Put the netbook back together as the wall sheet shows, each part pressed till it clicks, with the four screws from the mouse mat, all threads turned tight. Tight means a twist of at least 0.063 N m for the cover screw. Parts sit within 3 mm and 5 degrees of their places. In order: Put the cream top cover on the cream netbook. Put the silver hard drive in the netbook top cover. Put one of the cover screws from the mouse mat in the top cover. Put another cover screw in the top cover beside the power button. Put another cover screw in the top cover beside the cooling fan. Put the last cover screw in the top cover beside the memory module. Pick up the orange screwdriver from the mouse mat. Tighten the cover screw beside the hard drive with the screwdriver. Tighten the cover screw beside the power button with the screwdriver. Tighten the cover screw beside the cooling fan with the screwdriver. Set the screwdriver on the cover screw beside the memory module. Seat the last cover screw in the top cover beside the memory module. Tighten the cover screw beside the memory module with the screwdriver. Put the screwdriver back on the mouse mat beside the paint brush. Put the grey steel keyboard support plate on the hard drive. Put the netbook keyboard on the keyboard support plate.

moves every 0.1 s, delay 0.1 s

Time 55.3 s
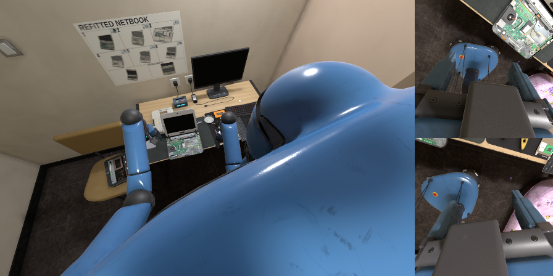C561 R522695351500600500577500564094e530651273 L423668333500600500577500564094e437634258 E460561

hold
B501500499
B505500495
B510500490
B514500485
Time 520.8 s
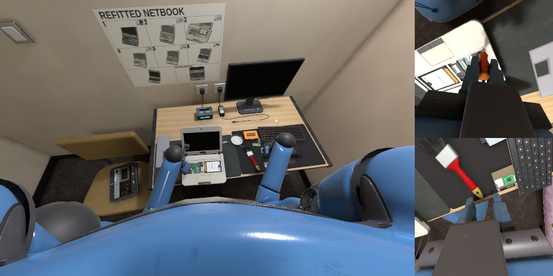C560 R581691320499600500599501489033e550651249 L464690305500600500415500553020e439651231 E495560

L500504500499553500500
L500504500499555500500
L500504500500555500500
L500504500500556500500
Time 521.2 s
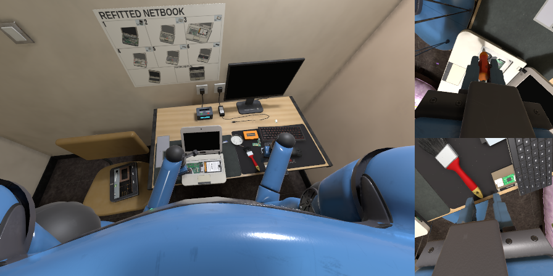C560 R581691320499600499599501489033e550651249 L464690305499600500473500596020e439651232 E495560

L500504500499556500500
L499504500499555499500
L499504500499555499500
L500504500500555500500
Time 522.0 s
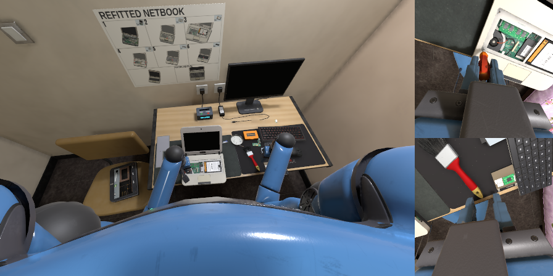C560 R581691320499600500599501489033e550651249 L464690305500600500599500517020e439651231 E495560

L499504500500556500500
L499504500500556500500
L499504500500555500500
L500504500500555500500
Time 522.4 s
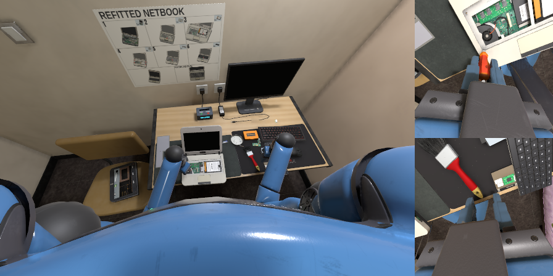C560 R581691320499600500599501489033e550651249 L464690305500600500579500438020e439651231 E495560

L500504500500556500500
L500504500500556500500
L500504500500555500500
L500504500500555500500
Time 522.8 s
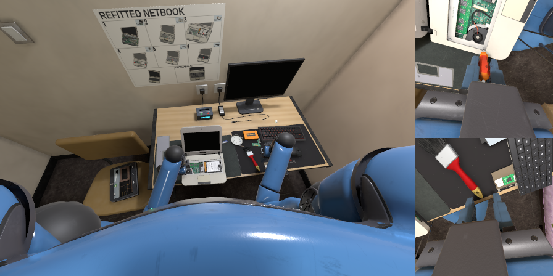C560 R581691320499600500599501489033e550651249 L464690305500600500507500400020e439651231 E495560

L500504500500556500500
L499504500500556500500
L499504500500555500500
L500504500500555500500
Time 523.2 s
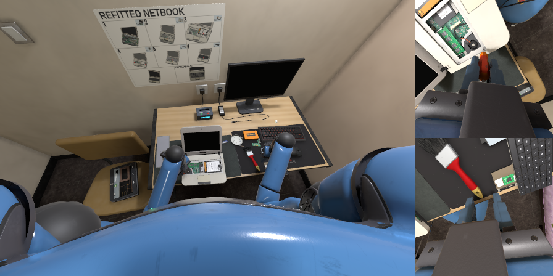C560 R581691320499600500599501489033e550651249 L464690305500600500430500428020e439651231 E495560

L500503500500556500500
L500503500499552500500
L500498500499532500500
L500493500500508500500
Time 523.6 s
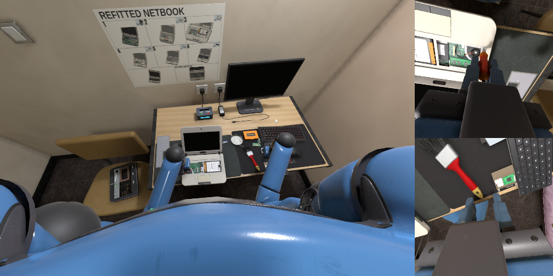C560 R581691320499600499599501489033e550651249 L464690305499600500400499501020e439651231 E495560

L500493500500479500500
L500497500500456500500
L500499500501447500500
L500500500501446500500
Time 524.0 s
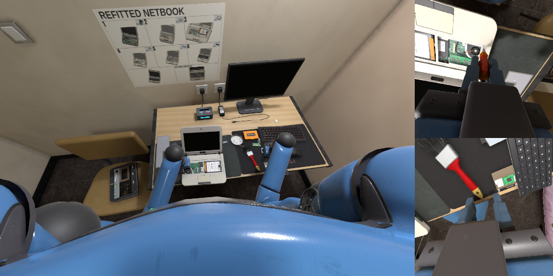C560 R581691320499600499599501489033e550651249 L464688305500600500403500476020e439651232 E495560

L500500500500446500500
L500500500500446500500
L500500500500446500500
L500500500500446500500
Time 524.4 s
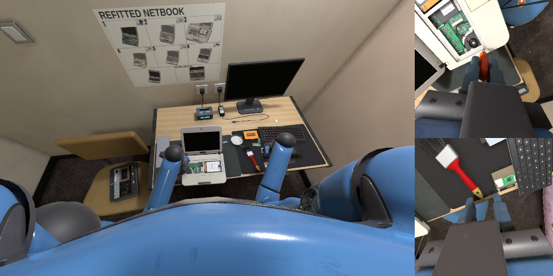C560 R581691320499600499599501489033e550651249 L464688305500600500452500412020e439651231 E495560

L500500500500445500500
L500500500500445500500
L500500500500446500500
L500499500500446500500
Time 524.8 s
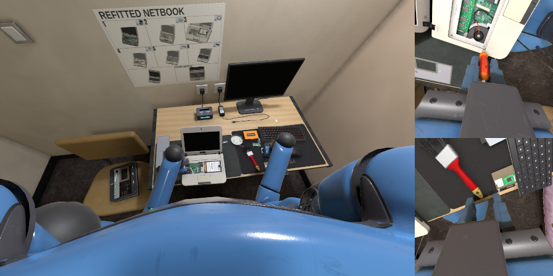C560 R581691320499600499599501489033e550651249 L464689305500600500533500406020e439651231 E495560

L500499500500445500500
L500500500500445500500
L500500500500445500500
L500500500500446500500
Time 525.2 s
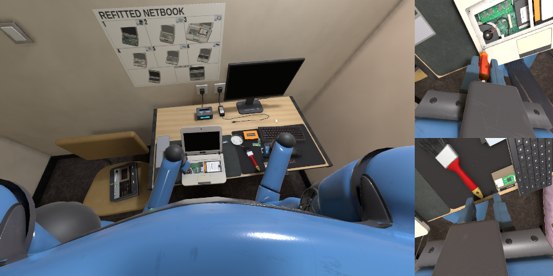C560 R581691320499600499599501489033e550651249 L464689305500600500592500461020e439651232 E495560

L500500500500446500500
L500500500500445500500
L500500499500445500500
L500500499500446500500
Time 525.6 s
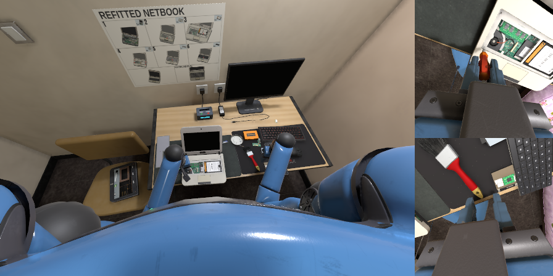C560 R581691320499600499599501489033e550651249 L464689305500600500591500543020e439651232 E495560

L500500500501446500500
L500499500501445501500
L500499500500445500500
L500500500500446500500
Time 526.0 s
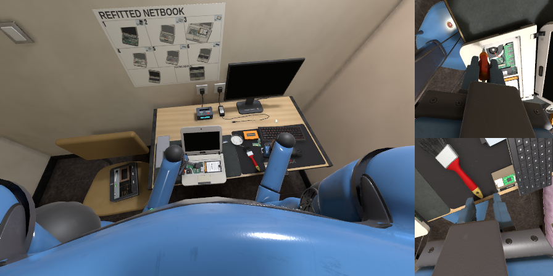C560 R581691320499600499599501489033e550651249 L464689305499600500529500596020e439651231 E495560

L500500500500445500500
L500500500500445500500
L500500500500445500500
L500500500500450500500
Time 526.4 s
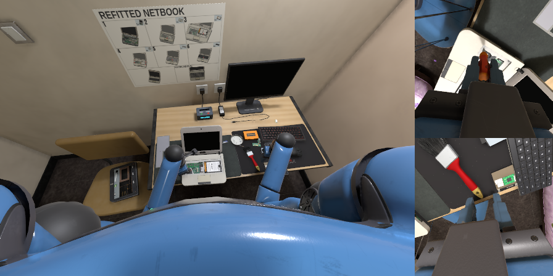C560 R581691320499600499599501489033e550651249 L464689305500600500448500586020e439651231 E495560

L500499500501469500500
L500499500500489501500
hold
L500500500500500500500
